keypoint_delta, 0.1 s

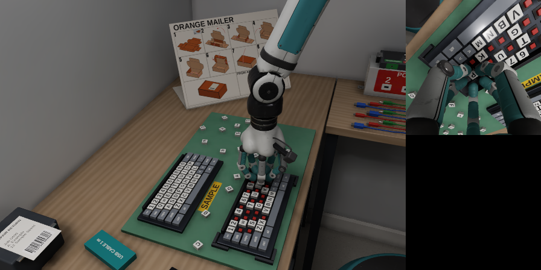R 121 582 686, 1 100 0, -90 1 44, 22, tips 0 -19 146, 18 -6 146, 11 15 146, -12 16 146, -18 -6 146. Camera 625, -2 55 83, 100 4 0

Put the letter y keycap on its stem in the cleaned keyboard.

R500500500504500498496500502t500499500i503499500m501502500r499502500l498500500
